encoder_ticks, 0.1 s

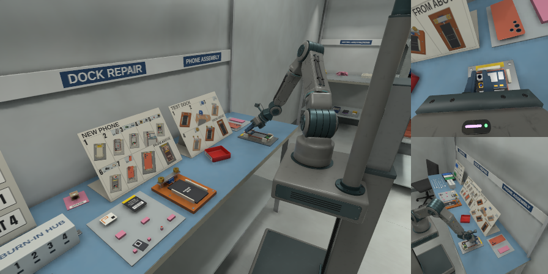R joints 73 46 21 118 -84 -24 -140, 459 -352 48, 69 4 -72, -15 -97 -20, 13. Torso joints 533. Camera 47 947 614, 44 -80 -42, -88 -48 -1
2882,2574,2288,3388,1096,1779,454,13,533

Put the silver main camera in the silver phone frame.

2881,2580,2286,3387,1103,1778,445,0,534
